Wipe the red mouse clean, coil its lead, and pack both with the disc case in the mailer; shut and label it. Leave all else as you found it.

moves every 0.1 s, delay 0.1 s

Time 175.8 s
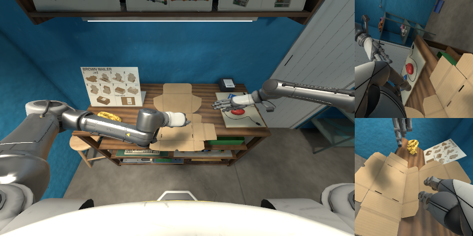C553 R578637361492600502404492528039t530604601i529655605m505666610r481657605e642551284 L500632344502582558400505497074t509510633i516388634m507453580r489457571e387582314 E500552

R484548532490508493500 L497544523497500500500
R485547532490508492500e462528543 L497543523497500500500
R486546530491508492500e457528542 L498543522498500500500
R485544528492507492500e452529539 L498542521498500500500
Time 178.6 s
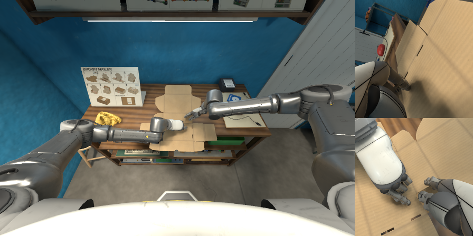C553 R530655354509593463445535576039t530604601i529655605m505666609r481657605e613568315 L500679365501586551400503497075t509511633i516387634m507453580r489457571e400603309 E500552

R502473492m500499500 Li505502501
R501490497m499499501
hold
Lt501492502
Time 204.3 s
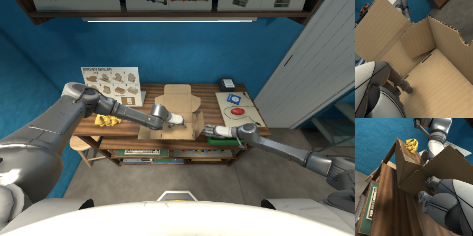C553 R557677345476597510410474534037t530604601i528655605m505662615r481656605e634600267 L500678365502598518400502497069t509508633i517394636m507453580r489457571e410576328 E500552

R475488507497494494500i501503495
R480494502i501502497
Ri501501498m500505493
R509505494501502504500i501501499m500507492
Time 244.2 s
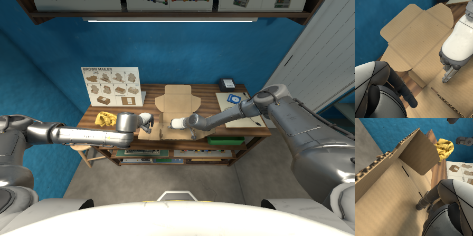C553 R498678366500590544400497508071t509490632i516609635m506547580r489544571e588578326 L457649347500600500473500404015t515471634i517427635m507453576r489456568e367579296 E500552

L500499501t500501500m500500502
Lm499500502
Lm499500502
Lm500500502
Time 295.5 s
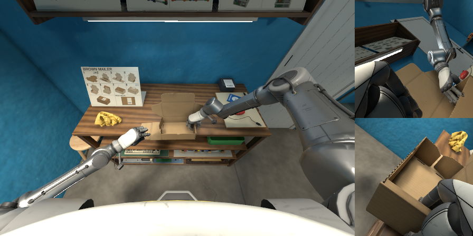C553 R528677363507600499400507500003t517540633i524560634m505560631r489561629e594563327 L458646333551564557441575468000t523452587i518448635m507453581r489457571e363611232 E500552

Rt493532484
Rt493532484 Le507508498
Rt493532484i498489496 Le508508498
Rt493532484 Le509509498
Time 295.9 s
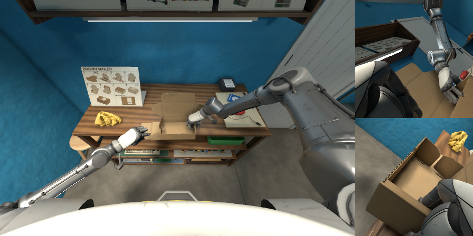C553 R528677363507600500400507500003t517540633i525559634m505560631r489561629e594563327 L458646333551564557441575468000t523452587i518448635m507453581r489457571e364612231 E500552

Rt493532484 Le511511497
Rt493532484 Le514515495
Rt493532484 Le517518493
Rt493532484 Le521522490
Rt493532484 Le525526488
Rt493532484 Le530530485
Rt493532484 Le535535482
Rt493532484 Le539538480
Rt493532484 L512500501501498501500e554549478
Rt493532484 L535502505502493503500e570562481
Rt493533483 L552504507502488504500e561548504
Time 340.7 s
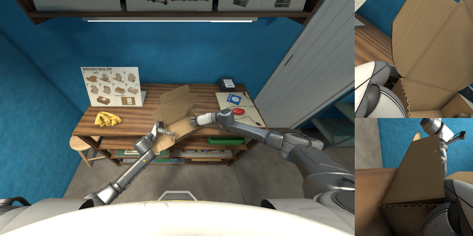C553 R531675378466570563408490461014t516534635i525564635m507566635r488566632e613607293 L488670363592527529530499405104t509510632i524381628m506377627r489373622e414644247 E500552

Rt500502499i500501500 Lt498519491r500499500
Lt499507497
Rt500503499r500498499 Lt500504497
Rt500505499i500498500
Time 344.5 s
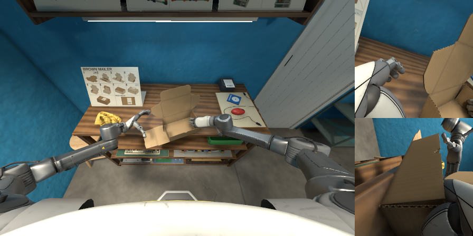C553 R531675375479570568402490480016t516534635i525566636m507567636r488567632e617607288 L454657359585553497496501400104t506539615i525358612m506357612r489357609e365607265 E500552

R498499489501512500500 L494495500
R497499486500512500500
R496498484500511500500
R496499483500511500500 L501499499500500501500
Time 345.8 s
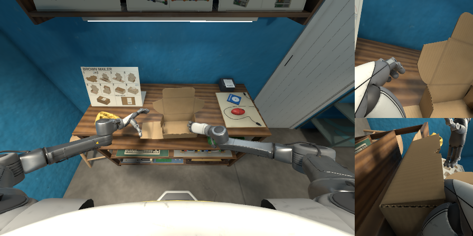C553 R529675365500570572401490510016t516534635i525566636m507567636r488567632e620608283 L451656359582556492490500400104t506539615i525358612m506357612r489357608e361597271 E500552

L517533513499499488500
L521533513499499487500
L525525510499499489500
L530513505500499493500
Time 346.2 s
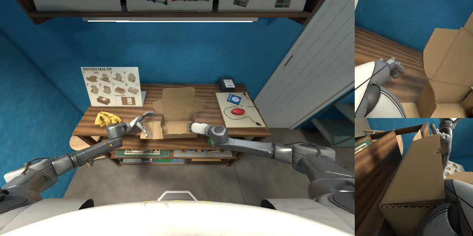C553 R529675365500570572401490510016t516534635i525566636m507567636r488567632e620608283 L459668364591541491490500400104t506539615i525358612m506357612r489357608e374614271 E500552

R501499498500500500500 L534504501500499496500
L536500499500499497500
R500499499 L532499497500499497500
L523499493
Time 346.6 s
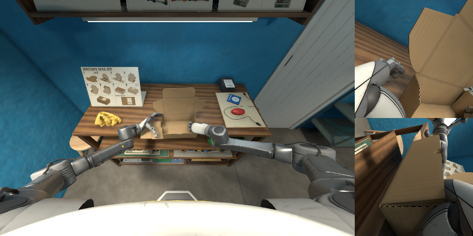C553 R529675365500570572401490510016t516534635i525566636m507567636r488567632e620608283 L473670365593534492491500400104t506539615i525358612m506357612r489357608e385622273 E500552

L514499491500499498500
L509498492500496494500
L507499494500494491500
L506500496499493490500
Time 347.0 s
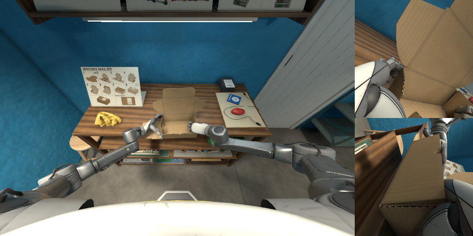C553 R529676365500570571401490510016t516534635i525566636m507567636r488567632e620608283 L479670362596528495495500400104t506539615i525358612m506357612r489357608e389627270 E500552

L505501498500494490500
L502503500500496489500
L501504501500497488500
L500505502500498488500
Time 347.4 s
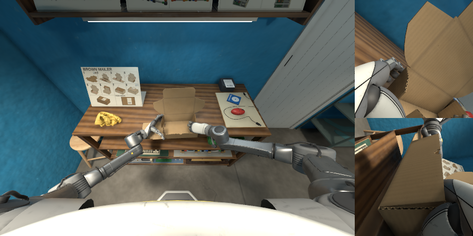C553 R529675365500570572401490510017t515532635i525566636m507567636r488567632e620608283 L480670363599513501501500400104t506539615i524358612m506357612r489357608e396634263 E500552

L500504501501498491500
L501502501501498495500
Lt500499500i500503503m500504503r500504503
Lt501495504i500506507m500507507r500507507
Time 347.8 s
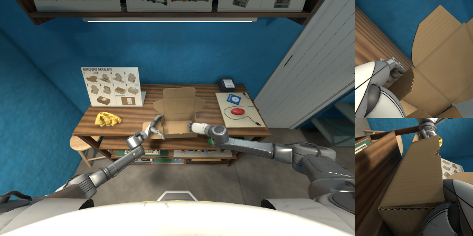C553 R529675366500570572401490509018t515532635i525566636m507567636r488566632e619608284 L480671364600506503503499400104t506540614i524358612m506357612r489357609e401636264 E500552

Lt501492507i500509509m500510509r500510509
L501501499t501490510i500511510m500511510r500511510
Li500504503m500505504r500505504
Lt500495505m500500499r500505504
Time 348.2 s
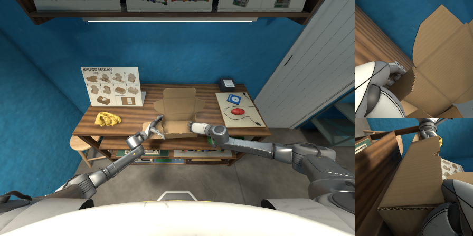C553 R529675366500570572401490509018t515532635i525566636m507567636r488566632e619608283 L480671364600506503503499400104t506537618i525365620m506367622r489368619e401636263 E500552

Lt499499498i500504501m500500498r500502501
Lt499500497m500501500
Lt499499499
Lt499496502i500502501
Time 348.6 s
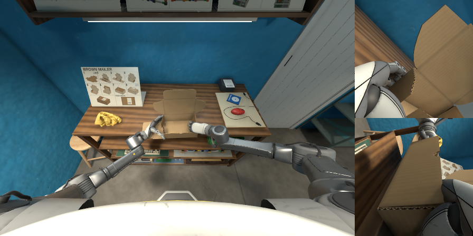C553 R529675366500570571401490509018t515532635i525566636m507567636r488566632e619608284 L480671364600506503503499400104t506539615i525367620m506367621r489369620e401636263 E500552

Lt499495504i500504503m500501501
Lt499494504m500502500
Lt499493505i500505503m500502501
Lt499496502i499503501m500501500
Lt499496502
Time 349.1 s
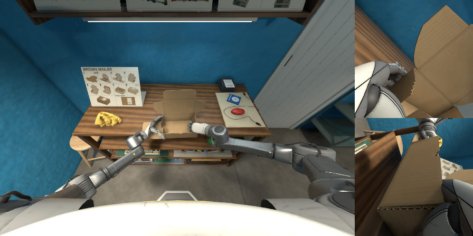C553 R529675366500570572401490509018t515532635i525566636m507567636r488566632e620608283 L480671364600506503503499400104t506538616i525368622m506369622r489369620e401636263 E500552

Lt499496503
Lt499495504i500503502
Lt499494504
Lt499496503
Lt499496502
Lt499496502
R499499499500499500500t501502500 Lt499496502
R500497500500494500500t500501500
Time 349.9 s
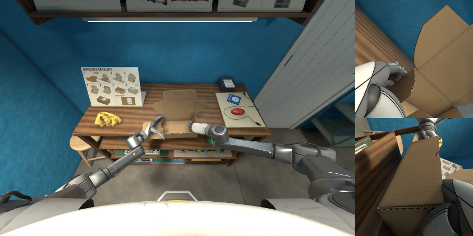C553 R529675365499570572401490509018t515531635i525566636m507567636r488566632e620608283 L480671364600506503503499400104t506539615i525368621m506368622r489369620e401636263 E500552

R501496501500491499500t500499500i500501500m500501500r500501500 Lt499494504
R502495502500490499500 Lt499494504i499504502m500501501
R503496503500490500500i500501500m500502500r500502500 Lt499493505i499505503m500502502
R503496503500490500500t500499500i500501500m500502500r500502500 Lt499496503i500503502m500501501
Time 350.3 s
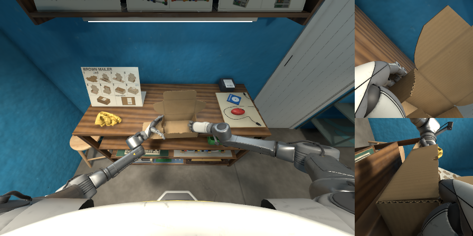C553 R529674366491570571401490496021t515530636i525568636m507568636r488567632e621607284 L480671364600506503504499400104t506538616i525369622m506369622r489369620e401636263 E500552

R502496505500492500500m500501500 Lt499497502
R501497509 Lt499497501
R500497512i499499499 Lt499497501
R499497512 Lt499497502
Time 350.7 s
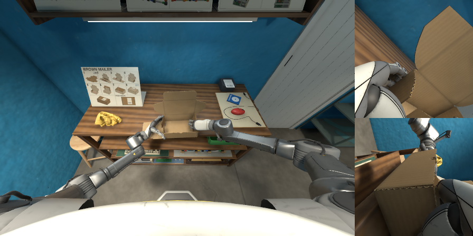C553 R530673369484570570401490487024t515529636i526570636m507569636r488569632e621606285 L480671364600506504504499400104t506537616i525370623m506369623r489369620e401636263 E500552

R500498509i499498499 Lt499495503i499504502m500502501
R500498505 Lt499495504
R500499501500500500500 Lt499496503
Ri500498500 Lt499496503i500503502
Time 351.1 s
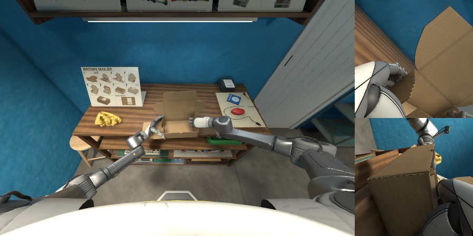C553 R530672373484570570401490487024t515529636i525569635m507569636r488569632e619605287 L480671364600506504504499400104t506537617i525370623m506370623r489369620e401636263 E500552

R501499499 Lt499497502
R501500500t501507499i501500500m500496500r500497500 Lt499497502
R501502500t501511497i500497499m500498499r500495500 Lt499497501
R501504500t502517496i499493498m500497499 Lt499497502
R501504500500499500500t502516495i499492497m500498498 Lt499496502i500502501
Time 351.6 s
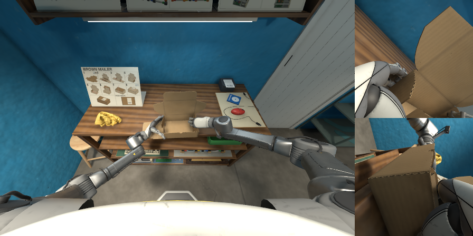C553 R530672373484570570401490487019t516533635i525569636m507567635r488566632e619606287 L480671364600506504504499400104t506537617i525370623m506370623r489369620e401636263 E500552

R500503500t501518494i499491497m499497498 Lt499496503
Rt501517494 Lt499497502r500501501
Rt501517494m500498499 Lt499497502
Rt500517494 Lt499497501r500502501
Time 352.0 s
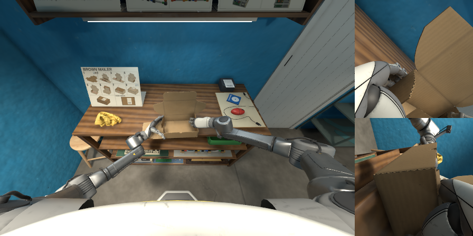C553 R531674373484570570401490487007t517539633i524562633m506564633r488564632e618606287 L480671364600506504504498400104t506537617i525370623m506370623r489369620e401636263 E500552

Rt500517494i499496499m500498500r500499500 Lt499497501
Rt500517494 Lt499497502
Rt500518494 Lt499496502
R497501498t500518494i500496499m500499500r500499500 Lt499495503i500503502
Rt500518494
Rt499518494
R497501498t499518493m500498499
Rt499518493
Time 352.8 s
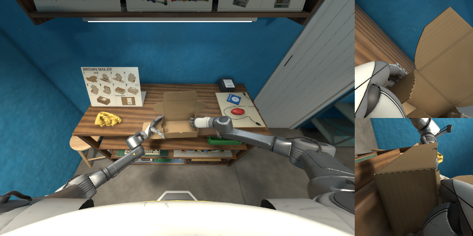C553 R531674373485570570401491487005t517540634i524561634m506562633r488562632e619606287 L480671364600506504504498400104t506537616i525370624m506370623r489370620e401636263 E500552

R497502498t499518493 Lt499496503i500504502m501502501
R497504498t499518493
R497506498t498517493 Lt499496503
R497507498t498517494 Lt499496502m500502501
R497509498t498517494 Lt499497502
R498510498t502518493i499495498m500499500 Lt499497502i501504502
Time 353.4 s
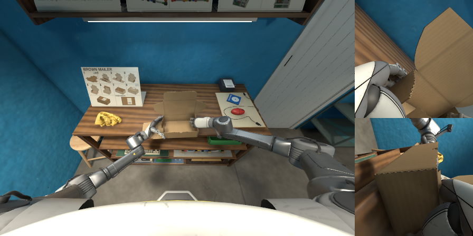C553 R531674374485570569401490488005t517540633i524560633m506561633r488562632e618606288 L480671364600505504504498400104t506536617i524370623m506370624r488370620e401636264 E500552

R498510498t502519493 Lt499497502
R498510498t502519493 Lt499497502
Rt502519493 Lt499497502
Rt502519493 Lt499497502
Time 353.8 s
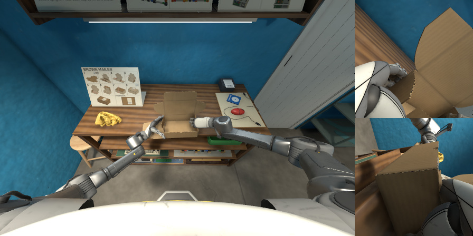C552 R531675374485572568401490488005t517539633i524560633m506561633r488562632e618606289 L480671364600505504504498400104t506536617i524370624m506370624r488370620e401636264 E500552

Rt502518493 Lt499497502
Rt503527488i499490496m500497499 Lt498497501
Rt504535482i498486493m500494497 Lt498497501
Rt504535482 Lt498497501
Rt504536481i498485493m500493497r500498500 Lt498497502
Rt504536482 Lt498497502
Rt504536482r500493497 Lt498497502
Rt504536481r500495498 Lt498497502r501502501
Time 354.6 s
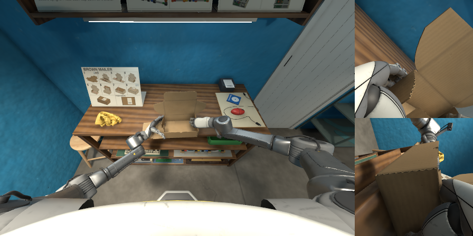C552 R531675374485572568401491489003t517541633i523560633m507561633r488561632e618606289 L480671364600505504504498400104t506536617i525370624m506370624r489370620e401636264 E500552

Rt504536481 Lt498497502
Rt504536481r501495498 Lt498497501
Rt504536481 Lt498498501m499502501
Rt504536481 Lt498497501
Rt503530486i499488495m499495498 Lt498497502
Rt502523491i500492497m499498499r500496499 Lt498497501
Rt502518494i500495499m500499500r500497499 Lt498497501
R497510498t501515495i500497499m500500501r500498499 Lt498497501
R498511498t501513496i500498500 Lt498497502
R498512498t501512496m500501500 Lt498497502
Rt501510497i500499500 Lt498497501m500501500
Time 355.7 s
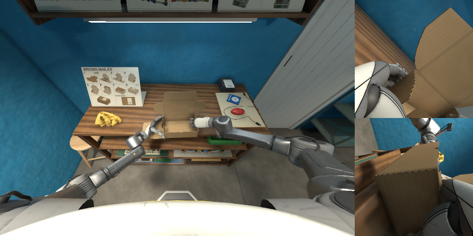C552 R531675374485572568401490488005t517539634i524560634m506562634r489561632e618606289 L480671364600505504504498400104t506537616i525370624m506370624r489370620e401636264 E500552

R498513499t501510497m500501500 Lt498498501r500503501
Rt501509497i500500499 Lt498498501
Rt501509498 Lt498498502
Rt501509498 Lt498497502r500502501
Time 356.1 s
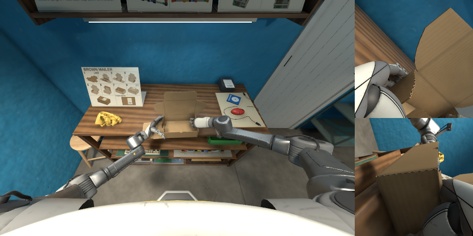C552 R531675374485573567401490488006t517539634i524561634m506562634r489561631e618605290 L480671365600505504504498400104t506537617i525370624m506370624r489370620e402636264 E500552

R498512499t501509497 Lt498497501
Rt501509497i500500501 Lt498498501
R499511499t502517494i499496499m500498499 Lt498498501
R500508498t503529488i498488496m500495498r500496498 Lt498498501
R501505497t505538481i498483492m500492496r500494498 Lt498498501
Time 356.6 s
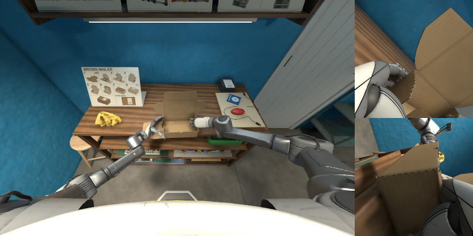C552 R531676374485574566401490489007t517539634i524561634m506562634r489561631e618605290 L480671365600505504504498400104t506537617i525370624m506370624r489370620e402636264 E500552

R501503496t505537481 Lt498497501m500502501
R502502496t505537480i498483492m499492496 Lt498497502
R503502496t505537480 Lt498497501
R504503497t505537480 Lt498496502m500501500
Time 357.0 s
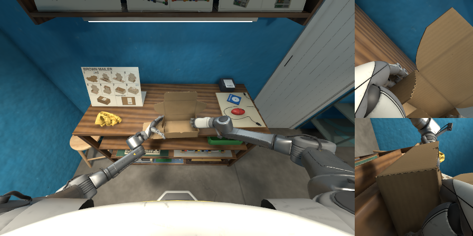C553 R532675373486573567401491489003t517541634i525560634m506561633r489561632e620604289 L481671364600505504504498400104t506537616i526371624m506371624r489371621e402636263 E500552

R504503498t505537480 Lt498497502i499502501
R504503498t505537480 Lt499494504i499503501r500501500
R505504498t505537481
R505504499t505537481r500493497 Lt499495503m500501501
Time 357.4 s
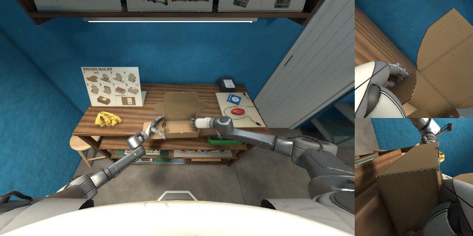C553 R533675373486572568401491489003t517541633i525560634m506561633r489561632e620605288 L481670364600505504504499400104t506537617i526372624m506371624r489371621e402637263 E500552

R504505499t505536481
R503506499t505537480 Lt499496502m500502501r499500500
R503507499t505537480 Lt499497502
R503508499t505537480
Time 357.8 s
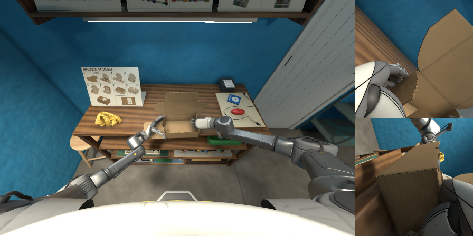C553 R533675373486572568401491489003t517541633i525560634m506561634r489561632e620605288 L481670364600505504504499400104t506536617i526372624m506371625r489371620e402637263 E500552

R503509499t505537480 Lt499496503i499503502
R503510499t505537480 Lt499497502r500501501
Rt505537480 Lt499497502
Rt505537480 Lt499498501
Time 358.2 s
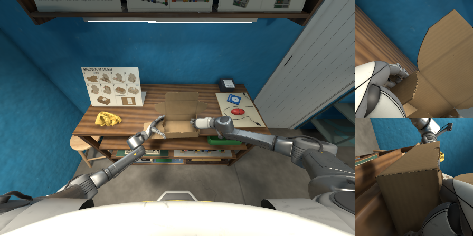C552 R533675373486573567401491489003t517541633i525560634m506561633r489561632e620605288 L481671364600505504504499400104t506535618i525372625m506371625r488370620e402637264 E500552

Rt505537480 Lt498498501r501502501
Rt505537480 Lt498498501
R502508498t502522491i498490496m500495498r500496499 Lt498498501i500504502
R502506498t500502500i500499500m500499500r500499500 Lt498498501r500502501
R501505499t500499500i500501500m500501500r500501500 Lt498498501
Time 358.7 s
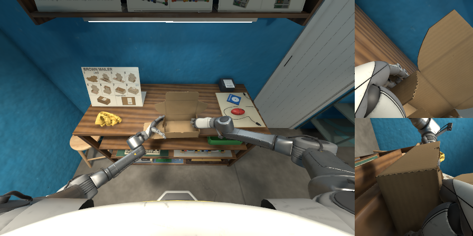C552 R533675373486573567401491489003t517541634i525561634m506561634r489561632e620604289 L481671364600505504504498400104t506536618i525372625m506371625r489371621e402637264 E500552

R500503499 Lt498498501i500503501
R499502499t500500499i500501499m500501499r500501500 Lt498498501
R499501499i500501500m500501500r500501500 Lt498497501
R499499499t500498499i500504500m500504500r500504500 Lt498497501
